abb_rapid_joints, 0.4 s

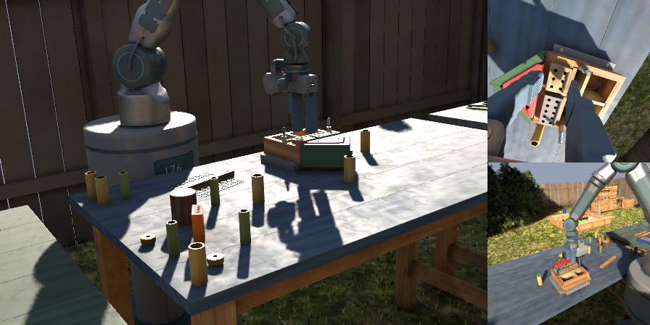R joints -28 27 118 0 36 -50, 444 224 866, 0 0 -100, -98 21 0, 44. Torso joints 126. Base. Camera 1367 -916 1191, -68 68 -28, 71 70 -5
MoveAbsJ [-28.4,26.6,117.8,0.1,35.6,-49.7], vmax, fine, tool0;
g_MoveTo 43.5;
Set_torso [125.7];
Set_base [0.0,0.0,0.0];

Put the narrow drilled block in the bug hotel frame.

MoveAbsJ [-25.3,22.0,117.0,0.1,40.9,-49.8], vmax, fine, tool0;
g_MoveTo 33.5;
Set_base [0.1,-0.1,0.0];
